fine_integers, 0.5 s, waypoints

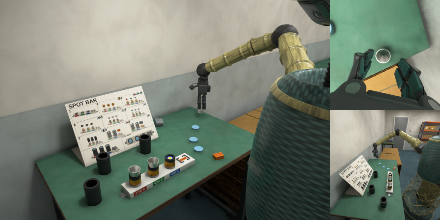R 655 -748 875, 0 -1 -100, 41 -91 1, 66. Base. Camera 111 634 1496, 47 -78 -41, -86 -51 0
65491,-74776,87502,30580,6637,-16,6571,0,0,0

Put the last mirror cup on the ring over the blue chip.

65522,-74097,87823,30547,6631,-33,6571,3,3,1
